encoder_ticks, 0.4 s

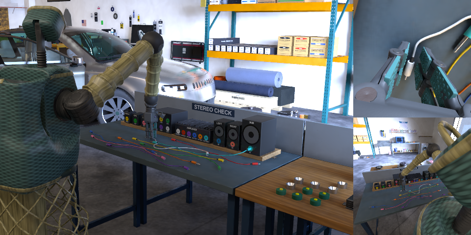R joints 125 10 25 96 -41 -41 -52, 780 -96 26, -1 -1 -100, -100 -5 1, 22. Torso joints 668. Camera -1292 -1556 711, 83 51 -22, 53 -85 1
3469,2159,2330,3136,1577,1576,1456,22,668

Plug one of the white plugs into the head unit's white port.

3462,2156,2325,3137,1574,1588,1459,22,668
